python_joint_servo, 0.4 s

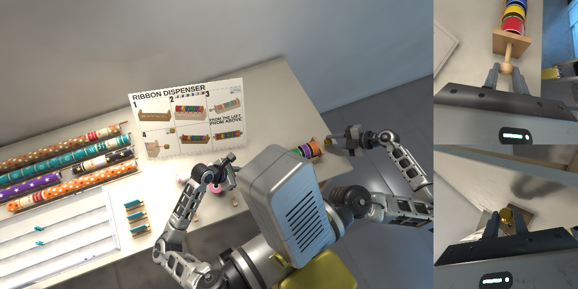R joints 111 133 -118 114 -61 57 57, 278 -443 54, 63 47 -62, -75 15 -64, 29. L joints 41 19 -50 110 76 -79 146, 349 -69 61, -15 -72 -68, -98 20 1, 28. Torso joints 338. Base. Camera 33 197 1145, 40 -21 -90, -53 -85 -4
right.servo_j([1.929, 2.324, -2.054, 1.997, -1.059, 0.997, 0.991])
right.gripper.move(0.029)
left.servo_j([0.712, 0.336, -0.869, 1.916, 1.324, -1.378, 2.548])
left.gripper.move(0.028)
torso.move(0.338)
base.move(0.000, 0.000, 0.000)

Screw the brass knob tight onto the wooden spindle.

right.servo_j([1.929, 2.323, -2.055, 1.997, -1.060, 0.995, 0.990])
right.gripper.move(0.020)
left.servo_j([0.703, 0.327, -0.878, 1.917, 1.307, -1.362, 2.546])
left.gripper.move(0.020)
